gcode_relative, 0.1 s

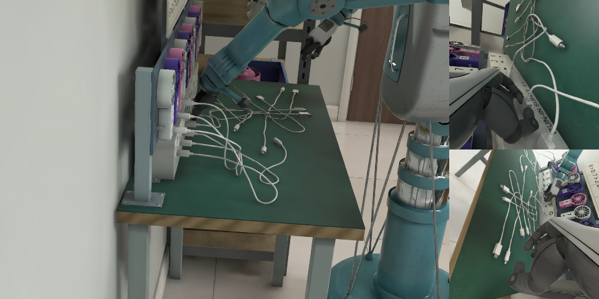R 327 -325 101, 35 -20 -92, 51 86 0, 15, tips 18 26 106, 17 68 108, 7 43 74. L 630 99 42, 54 0 -84, 1 100 1, 6, tips 20 -32 106, 18 -60 107, 7 -46 62. Base. Camera 454 1626 605, 5 -92 -39, -99 -8 6

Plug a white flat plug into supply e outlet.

T1 G91 G1 X0.0 Y0.0 Z0.0 A0.0 B0.0 C0.0 S15.1
T2 G91 G1 X0.0 Y0.0 Z0.0 A0.0 B0.0 C0.0 S0.0
